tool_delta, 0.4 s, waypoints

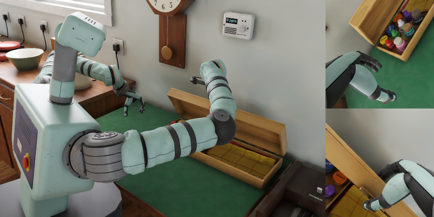R 224 528 1069, 0 100 0, 65 0 76, 59, tips 12 3 105, 18 74 105, 3 74 106. L -119 601 1164, -4 100 -3, -84 -5 -54, 60, tips 12 -3 105, 18 -75 105, 3 -75 105. Base. Camera 733, 0 45 89, 100 0 0

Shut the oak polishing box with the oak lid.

R501491506498499500496t501505500i499497500m500498499 L500500500500500500501t500500500i500500500m500500500 B500500500
